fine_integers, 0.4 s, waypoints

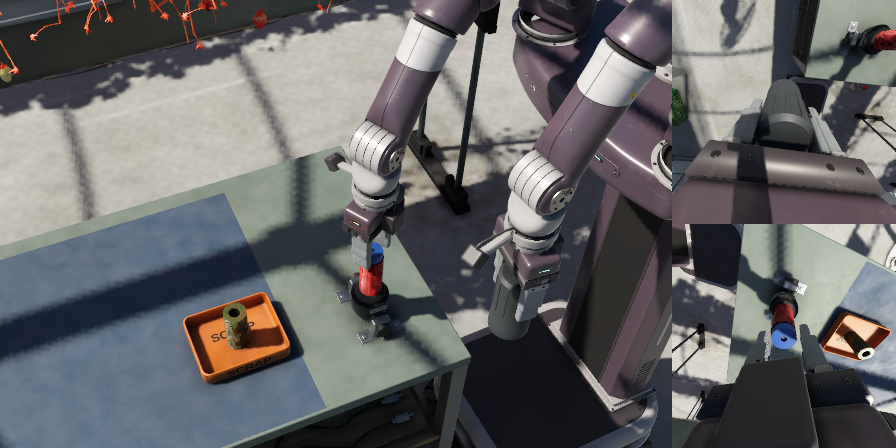R 492 7 170, 0 -1 -100, 88 47 -1, 44. L 384 230 265, -1 0 -100, -11 -99 0, 59. Base. Camera 935 814 1278, -28 -60 -75, -91 42 0
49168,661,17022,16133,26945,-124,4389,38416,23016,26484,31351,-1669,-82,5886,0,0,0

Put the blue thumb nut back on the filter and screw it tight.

49200,593,17037,21973,22434,-155,1631,38410,23014,26503,31350,-1668,-82,4504,-2,-1,0
